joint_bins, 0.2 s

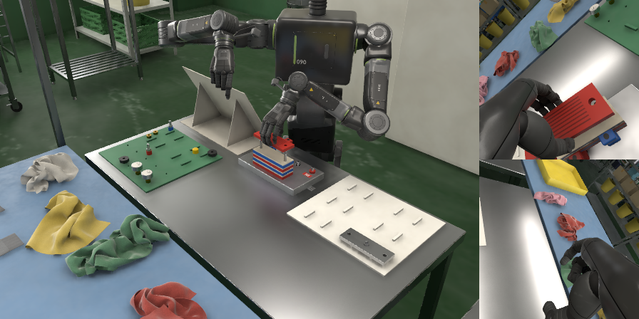R joints 98 68 -74 128 78 -83 51, 398 -240 382, 0 0 -100, 98 17 0, 41, tips 15 8 118, 15 85 119, 7 44 74, -10 40 66, -22 39 59. L joints 43 6 -76 122 18 -97 51, 280 -112 162, 0 1 -100, -79 62 0, 49, tips 14 -15 124, 21 -79 126, 4 -80 126, -12 -80 122, -28 -73 109. Torso joints 382. Base. Camera 1723 125 968, -83 -21 -52, -23 97 -2

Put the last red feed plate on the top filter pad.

128 128 128 128 128 128 128 109 128 128 128 128 128 128 128 128 128 128 128 128 128 128 128 128 128 128 128 128 128 128 93 129 128 128 128 128 128 128 128 128 128 128 128 128 128 128 128 128 128 128
